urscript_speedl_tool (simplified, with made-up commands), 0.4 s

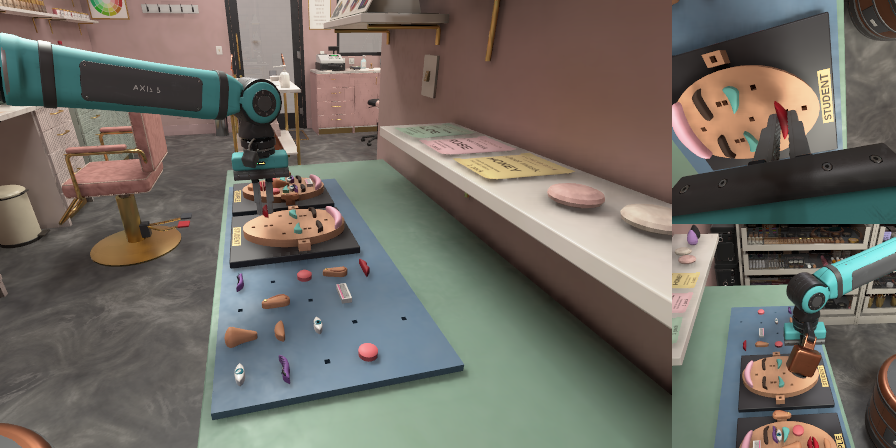R -157 324 754, 0 100 -1, -98 0 -22, 11. Camera 418, 0 43 90, 100 1 0

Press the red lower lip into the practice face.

speedl(in_tool([-0.004, 0.000, 0.004, 0.00, 0.00, 0.00]), a=5)
rq_move(254)
